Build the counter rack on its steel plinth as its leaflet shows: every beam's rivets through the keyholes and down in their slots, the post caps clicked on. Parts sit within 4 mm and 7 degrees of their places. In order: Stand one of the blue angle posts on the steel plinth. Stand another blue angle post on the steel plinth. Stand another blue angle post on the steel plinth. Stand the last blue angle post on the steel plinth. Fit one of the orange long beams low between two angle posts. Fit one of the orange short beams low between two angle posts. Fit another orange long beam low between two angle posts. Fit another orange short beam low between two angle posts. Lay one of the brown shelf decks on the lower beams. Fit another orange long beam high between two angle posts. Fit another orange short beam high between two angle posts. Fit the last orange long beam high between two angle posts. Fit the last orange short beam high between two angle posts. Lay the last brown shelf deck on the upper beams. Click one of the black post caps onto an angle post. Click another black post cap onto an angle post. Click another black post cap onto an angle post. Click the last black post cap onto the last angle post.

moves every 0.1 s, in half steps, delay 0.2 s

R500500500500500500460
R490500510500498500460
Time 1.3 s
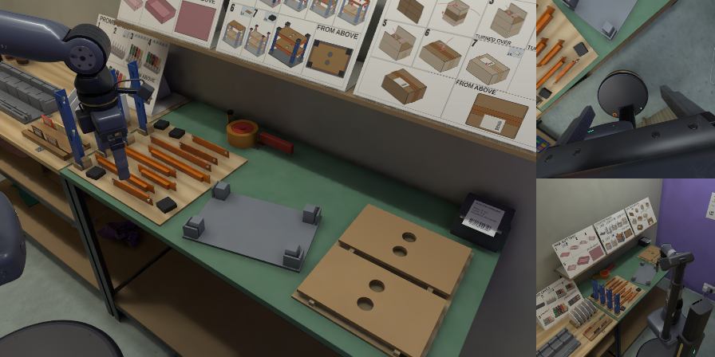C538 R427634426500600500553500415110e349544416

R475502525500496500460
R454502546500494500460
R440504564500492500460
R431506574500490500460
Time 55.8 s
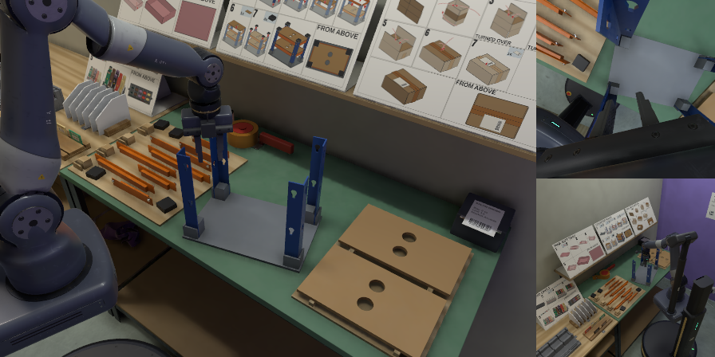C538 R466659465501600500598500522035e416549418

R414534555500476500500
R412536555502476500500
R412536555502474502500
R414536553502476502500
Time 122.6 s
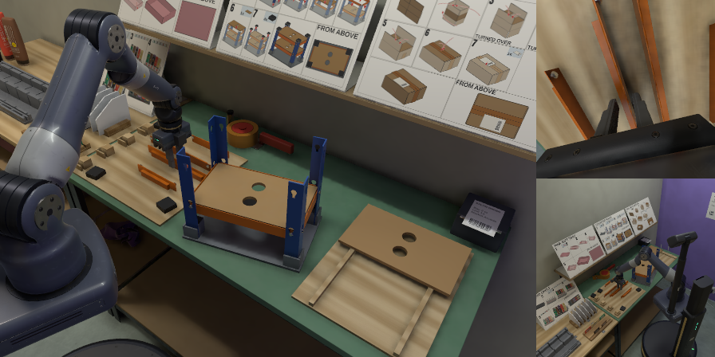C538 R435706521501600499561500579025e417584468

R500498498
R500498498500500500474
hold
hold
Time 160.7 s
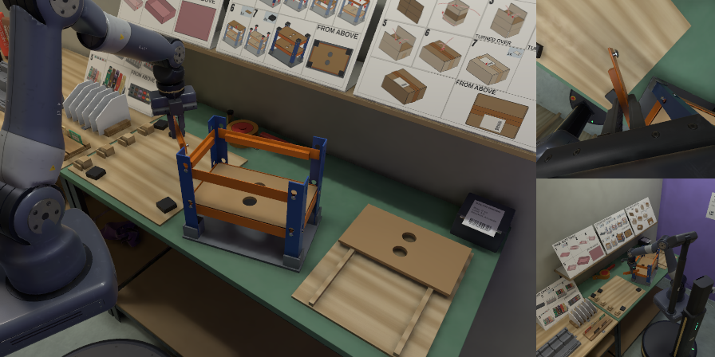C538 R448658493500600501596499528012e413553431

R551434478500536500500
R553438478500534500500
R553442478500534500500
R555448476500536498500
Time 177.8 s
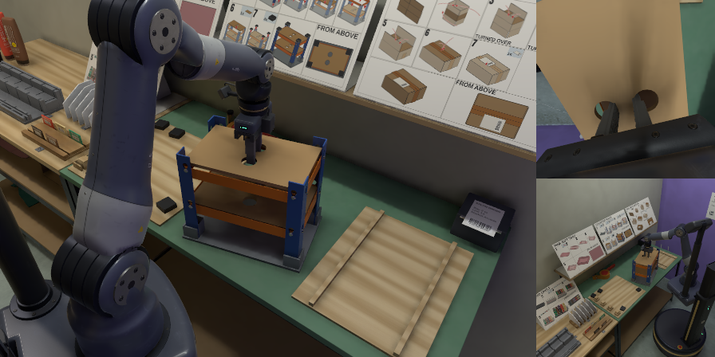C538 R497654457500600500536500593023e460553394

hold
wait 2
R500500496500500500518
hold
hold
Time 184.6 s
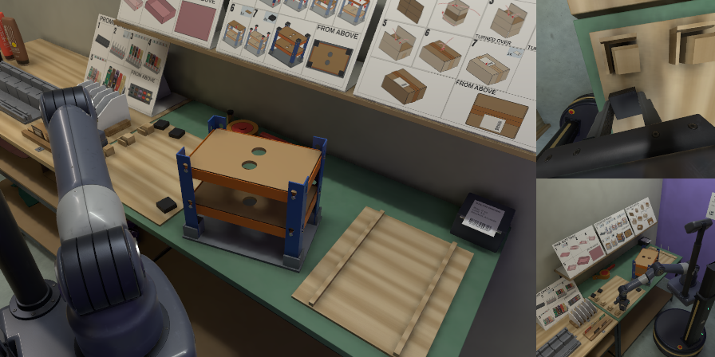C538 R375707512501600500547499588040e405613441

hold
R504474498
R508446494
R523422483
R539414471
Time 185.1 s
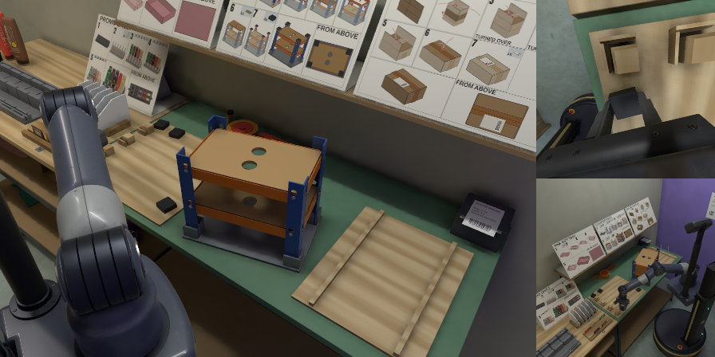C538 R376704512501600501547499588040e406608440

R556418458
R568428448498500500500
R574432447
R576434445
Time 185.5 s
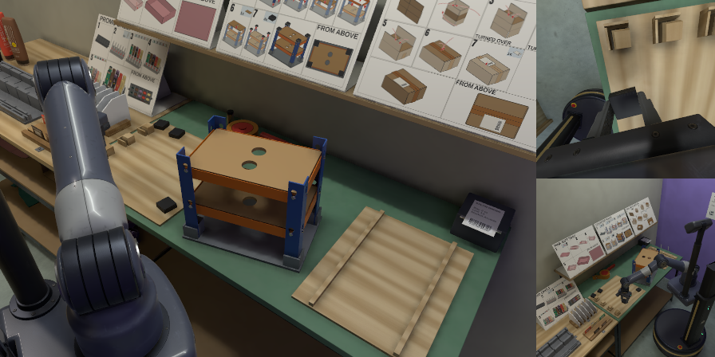C538 R385687505501600501547499588040e413587432

R576434445
R574434445
R574432445
R574434447
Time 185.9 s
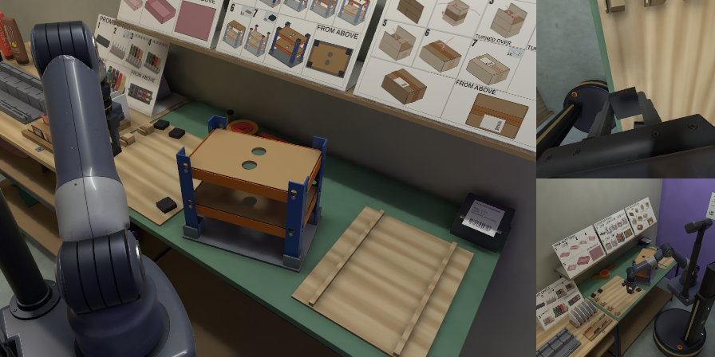C538 R402672493501600501547499588040e423569420

R574434447
R574434447
R574436445
R576438445
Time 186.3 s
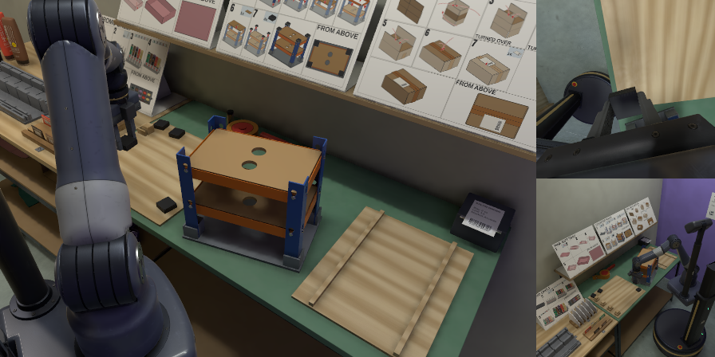C538 R418658481501600501547499588040e432557406

R578442443500498500500
R582448441500496500500
R584458439498494500500
R584468439498492498500
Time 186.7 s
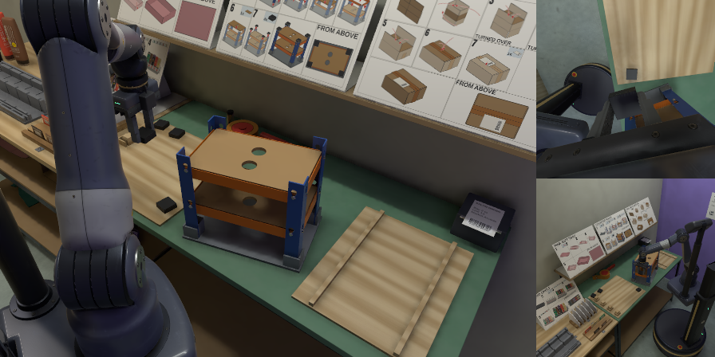C538 R434645469500600501546499589040e439549390

R584480439500490498500
R574492445498490498500
R560498458498490500500
R539502473500492500500
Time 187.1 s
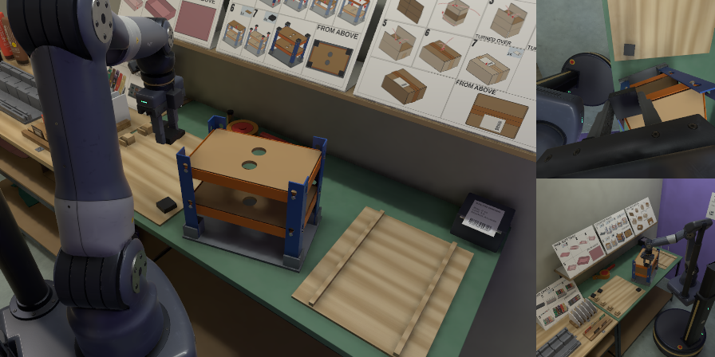C538 R452639456500600501540499592040e443545378

R519502485
hold
hold
hold
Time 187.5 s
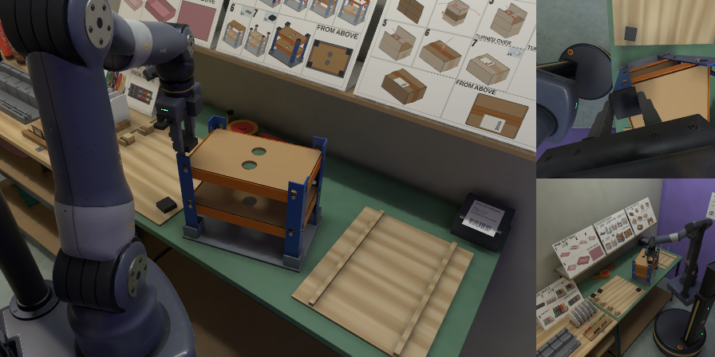C538 R459639451500600500536500593040e444545375

R502514500
R502528498
R500530498500500502500
R500524498
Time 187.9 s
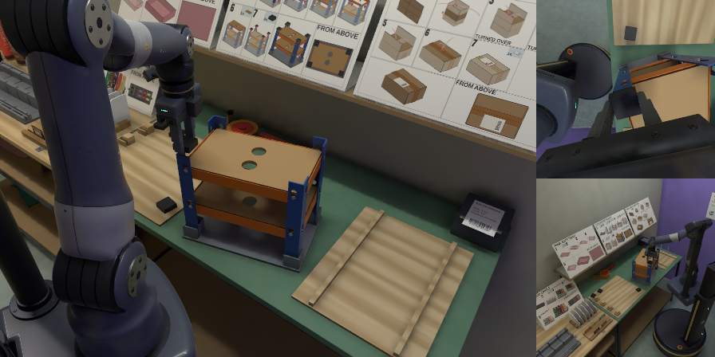C538 R459642451501600500536500593040e444545377

R500524498
R500520498
R500522498
hold
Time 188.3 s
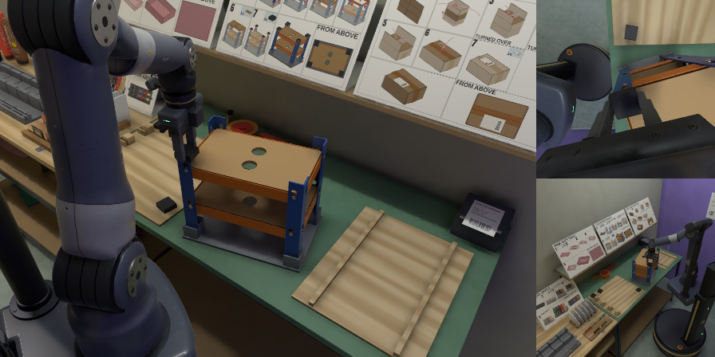C538 R459646451500600500536500593040e444545378

hold
R500514500
R500506500
R500500500
R500496498
hold
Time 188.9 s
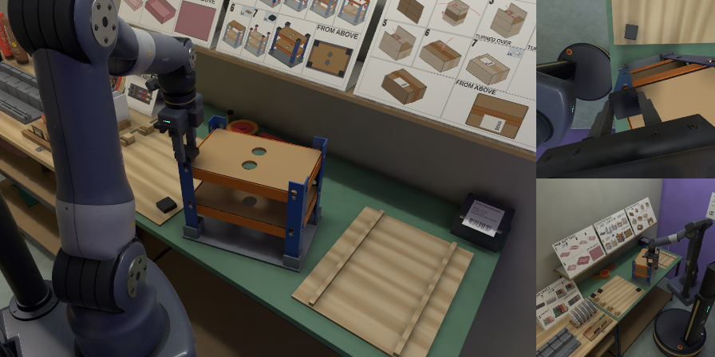C538 R459646451500600500536500593040e444546378

R500494500
hold
hold
R500496498502500500500
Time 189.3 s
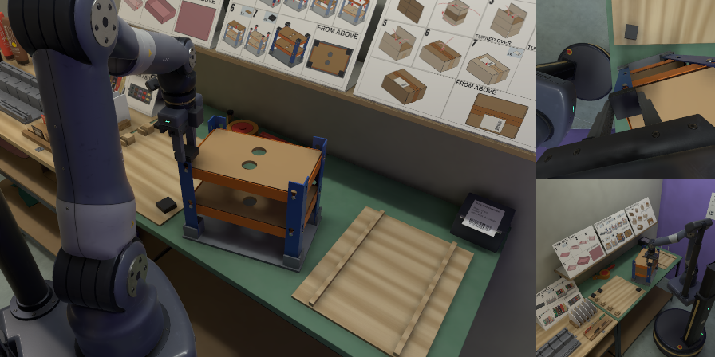C538 R459646451500600500536500593040e444546378

hold
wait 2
R500498498502500500514
hold
R500500498
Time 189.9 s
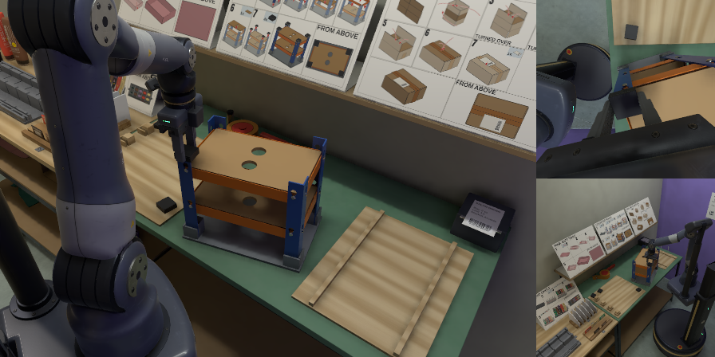C538 R459646451500600500536500593040e444546378

hold
hold
hold
hold
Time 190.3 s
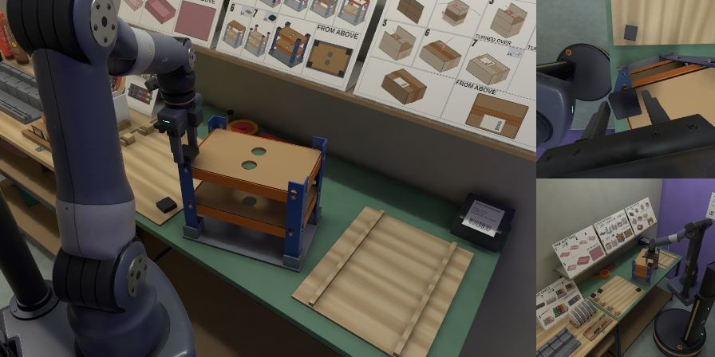C538 R459646451500600501536499593054e444545378

R500478498
R496460500
R482464505500502500500
R464480511500506500500
R437496522500510500500
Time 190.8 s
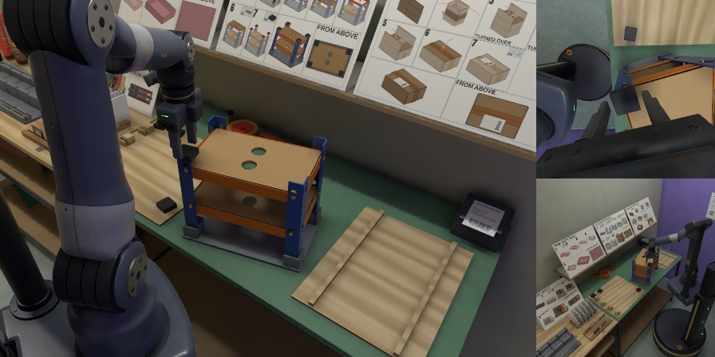C538 R458640451500600501536499593054e443545376

R417508529500512502500
R419510533500512502500
R435508530500512500500
R457506523500508500500
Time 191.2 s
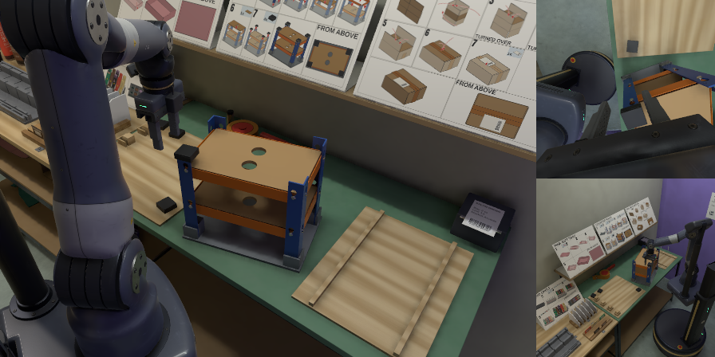C538 R443640457500600501543499590054e441546381

R473512519500506502500
R485536521500510502500
R493566524500512500500
R499590524500514500500
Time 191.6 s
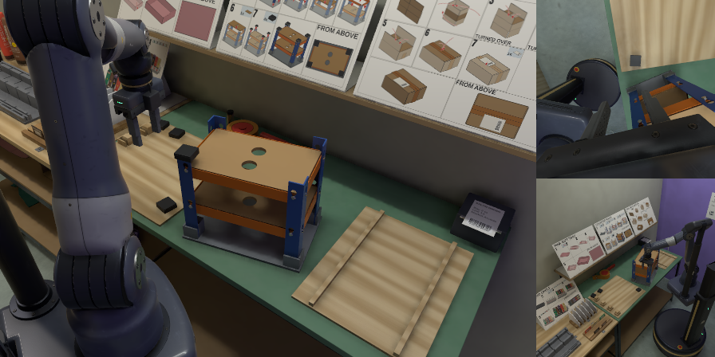C538 R435643463500600500549500587054e439548388

R501600524502516500500
R503604522502516500500
R505604520502516500500
R505604518500516500500
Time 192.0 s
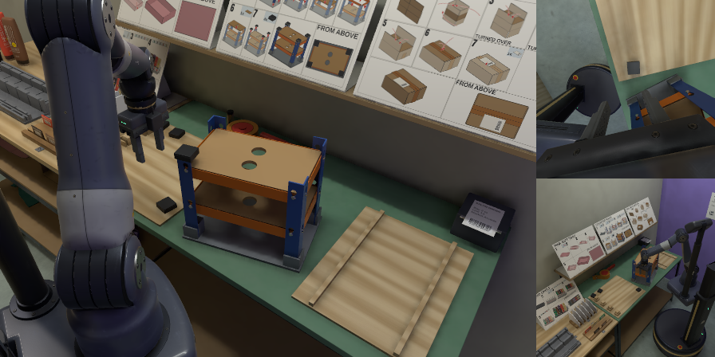C538 R434663468501600500559500581054e438554403

R505602518500516500500
R505596518502514500500
R505586516502512500500
R504562512502510500500
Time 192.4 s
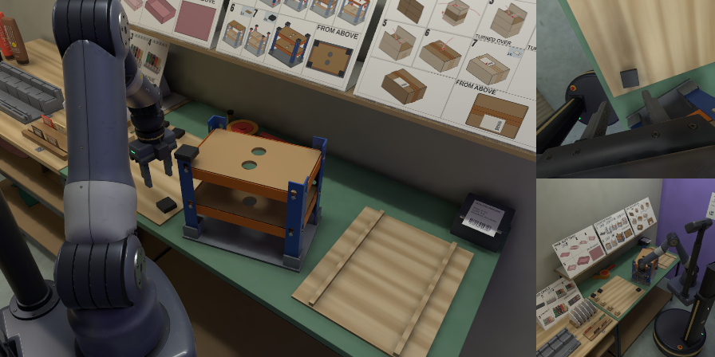C538 R435686473501600499568500573054e437565419

R502540506500506500500
R502518502500502500500
hold
R500498498
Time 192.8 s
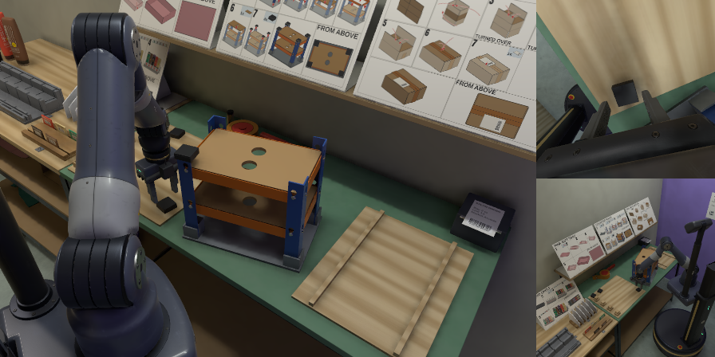C538 R436699475501600499573500569054e437572425

hold
hold
hold
R500516498
R498534498
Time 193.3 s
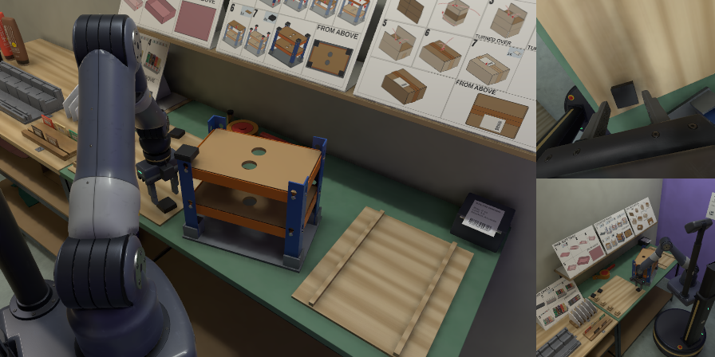C538 R436699475501600500573500569054e437572425

R498538498
R500528498
R502514496
R500504498
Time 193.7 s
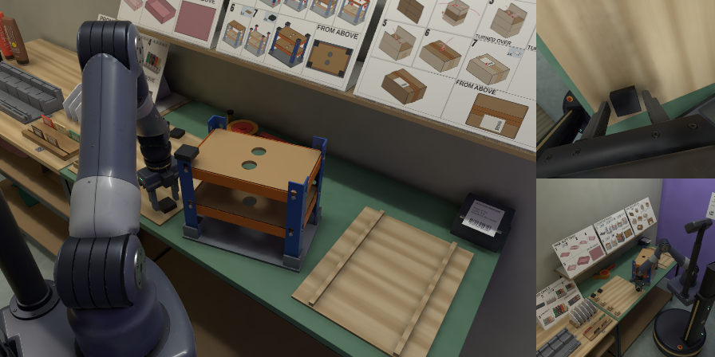C538 R435706475501600500573500569054e437576429

hold
R500498498500500500460
R502498498500500500460
R502498498500500500460
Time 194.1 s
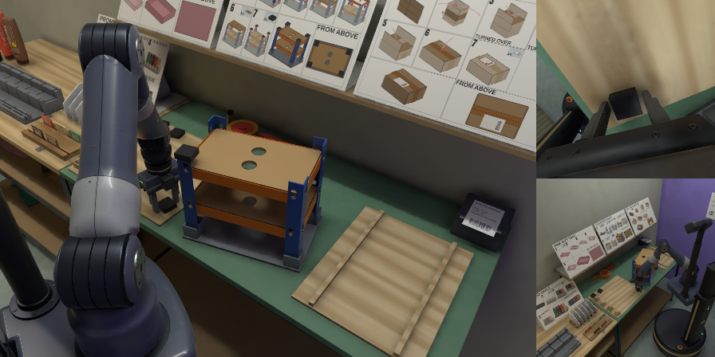C538 R435707475501600500573500569050e437576430

R500500498500500500460
hold
hold
R500476498
R502450498500502500500
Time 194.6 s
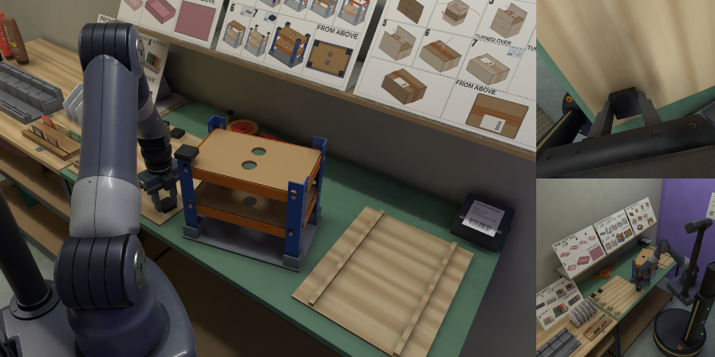C538 R435707475501600500573500569040e437576430

R508422498500508500500
R514406496500514500500
R522396497500522500500
R528400495500528500500
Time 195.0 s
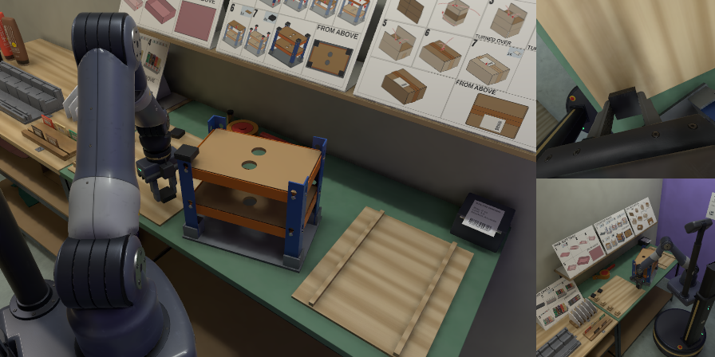C538 R437692475501600500576500565040e438567421

R532398495500532500500
R534398495500532500500
R534398495500532500500
R534400493500532500500
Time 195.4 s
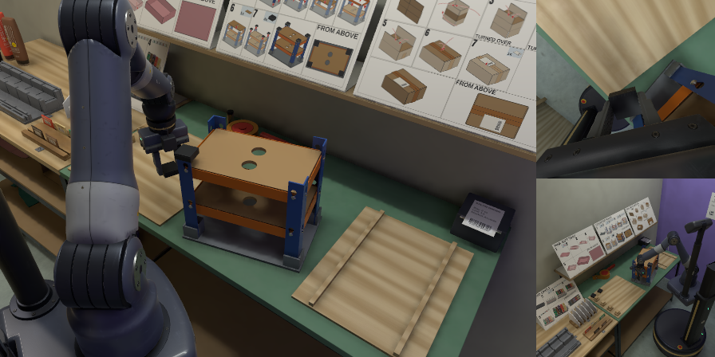C538 R444670474500600500589499546040e442558408

R540404493500534500500
R546406494500536500500
R554418492500536500500
R562426490500536498500
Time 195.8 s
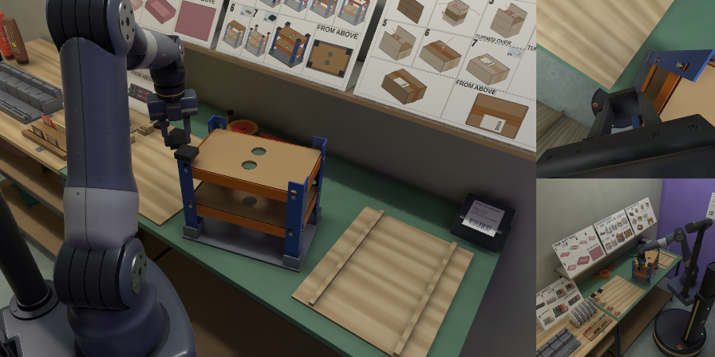C538 R452648473500600501598500521040e444552397

R572438489500534498500
R574456489500532500500
R570472490500528500500
R558486492500520500500
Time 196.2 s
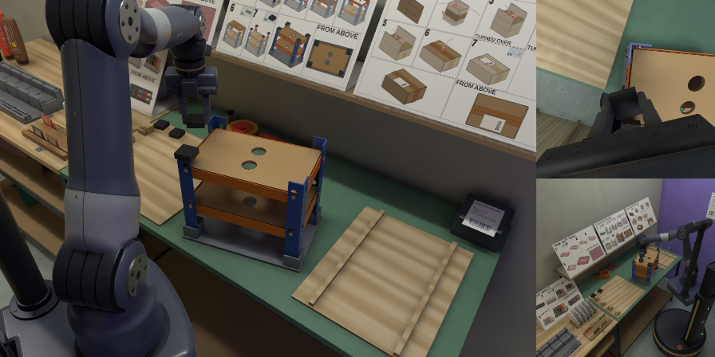C538 R467635472501600501600499495040e448550393

R544494494500514500500
R540498491500512500500
R556502490500514498500
R580504489500518498500
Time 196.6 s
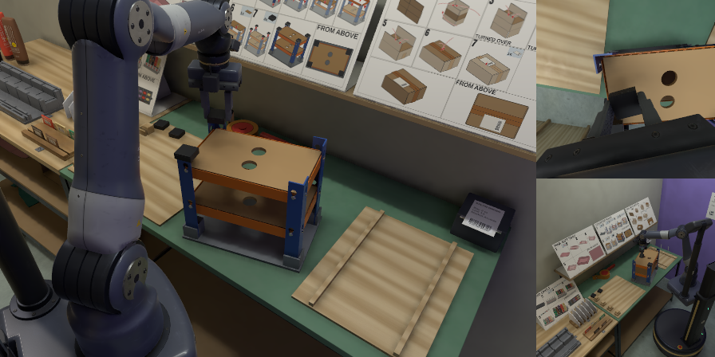C538 R478633470500600500598500482040e452551393

R597506487500518500500
R603506486500516500500
R603508484500512498500
R605510484500510498500
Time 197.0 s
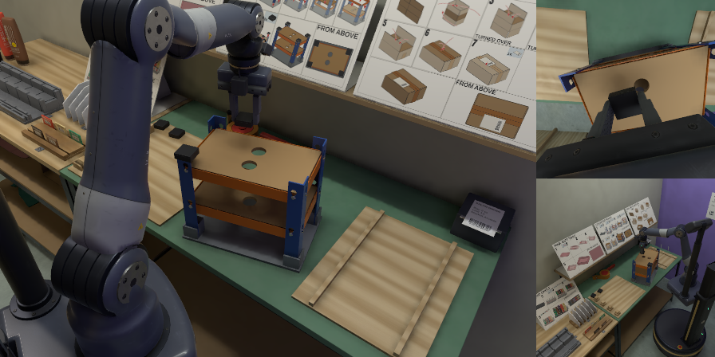C538 R498635468500600500595500469040e459553396

R603512486500508500500
R601512486
R595512485
R585512487
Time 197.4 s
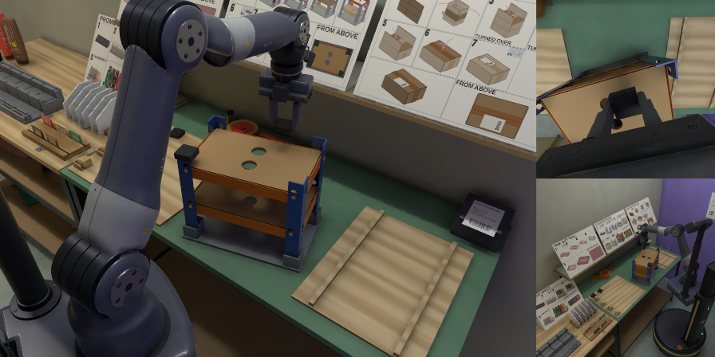C538 R520637465500600500593500464040e471559399

R562508490
R540504493
R518502495
R504500496
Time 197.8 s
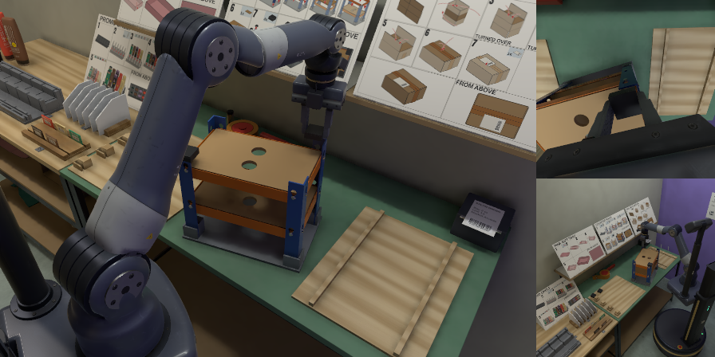C538 R535640464500600500593500464040e479564402

hold
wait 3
R496498496
hold
hold
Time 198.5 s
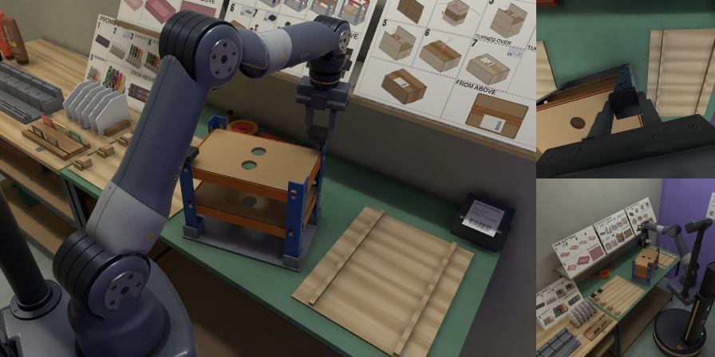C538 R535640463501600500593499464040e479564402

R498498498
hold
R500500498
R500512498502500500500
R500524498504500498500
R500528498
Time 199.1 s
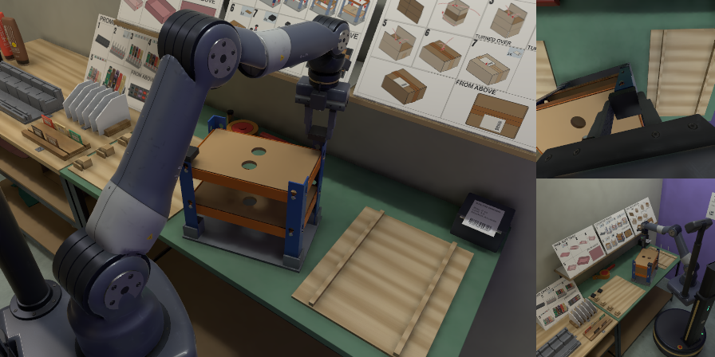C538 R535640463501600500593499464040e479564402

R500524498
R500524498
R500520498
R498520498
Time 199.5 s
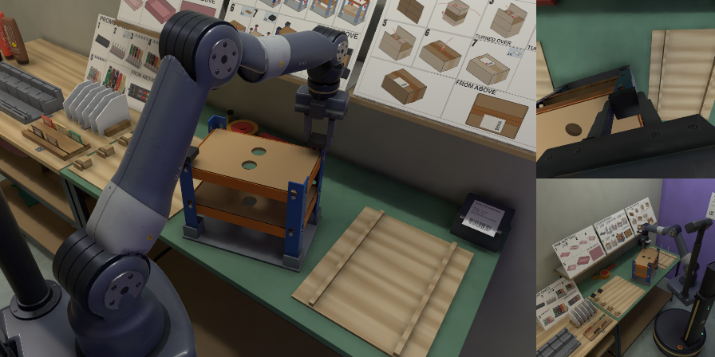C538 R535646463502600501593499464040e479564402

hold
R500518498500500502500
hold
hold
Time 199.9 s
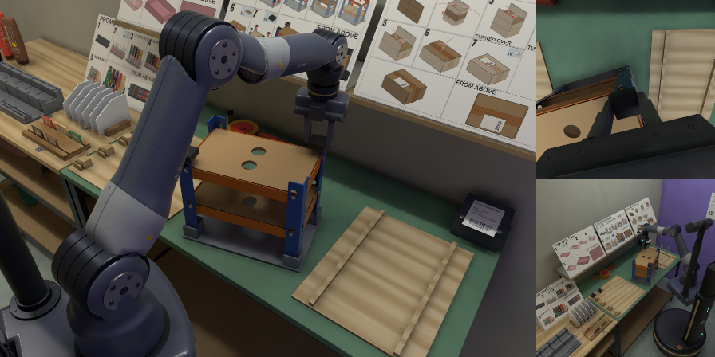C538 R535646463502600502593499464040e479564402

R498512498
R498506498
R500500500
R500494500
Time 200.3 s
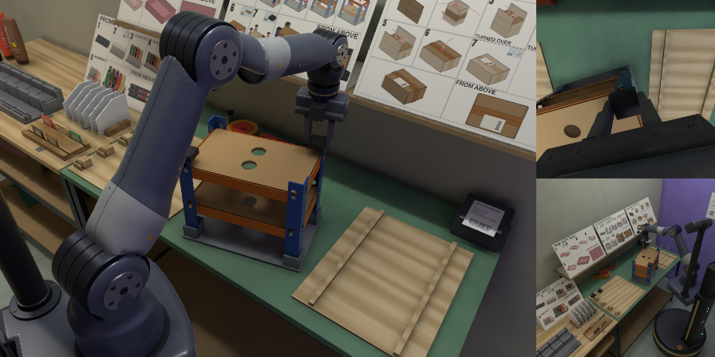C538 R535646463501600501593499464040e479564402

hold
hold
hold
R500496498
R500498498502500498514
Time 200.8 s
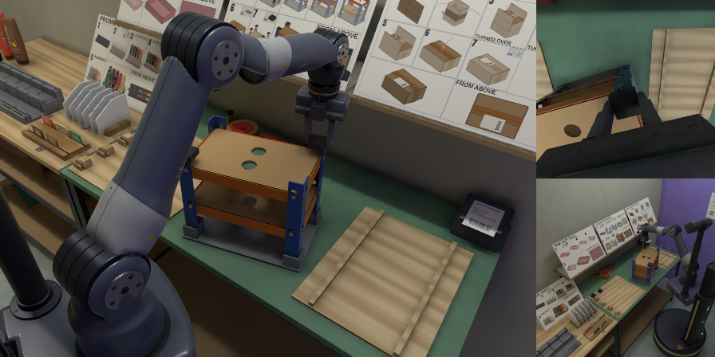C538 R535646463501600501593500464040e480564402

hold
hold
hold
hold
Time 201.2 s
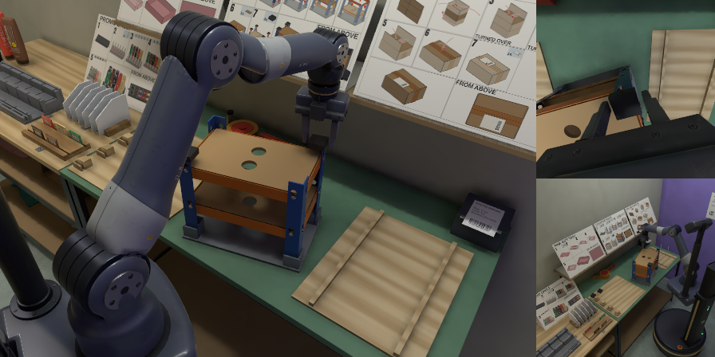C538 R535646463501600501593499464054e479564402

hold
R498482498
R496462498
R494450504
R488448514
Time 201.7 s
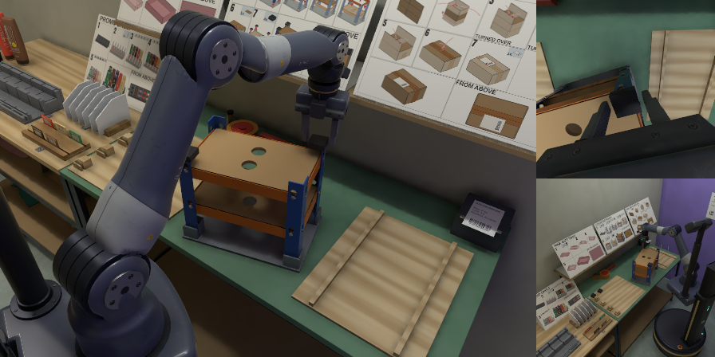C538 R535642463501600502593499464054e479563402

R477462529
R467482539500502502500
R462498547
R464508545
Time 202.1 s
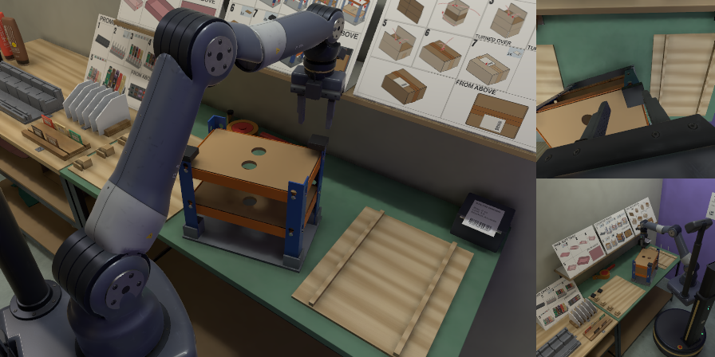C538 R531635470501600501593500464054e477564404

R473510535
R481504521
R490500508500502500500
R496500500
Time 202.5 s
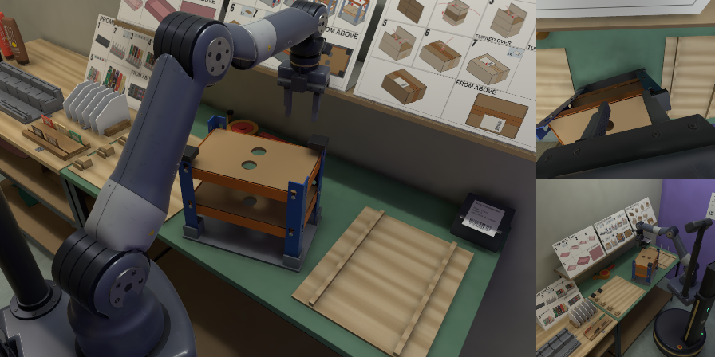C538 R525636478501600501593500463054e475566409

hold
hold
hold
B498505500
B495513500
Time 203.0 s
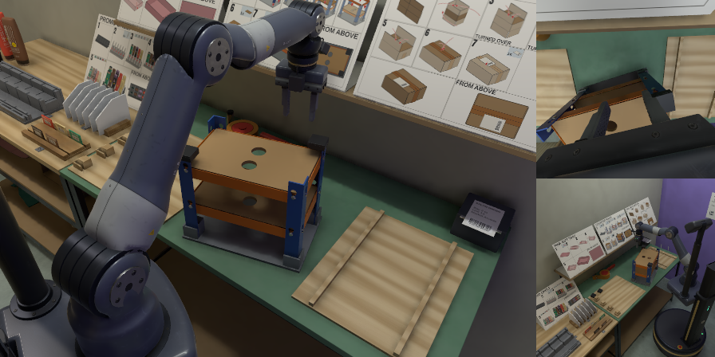C538 R524636478501600501593500463054e475567409

B491523500
B488532500
B485539500
B482547501
